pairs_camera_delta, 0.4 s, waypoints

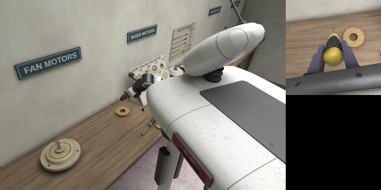R -109 8 1180, -60 38 71, 54 -46 71, 33. Base. Camera 919, 5 -82 -57

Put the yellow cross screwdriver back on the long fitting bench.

position x=+79 y=-41 z=+29 rotation rx=+4.8 ry=+18.0 rz=+19.4 grip=-10
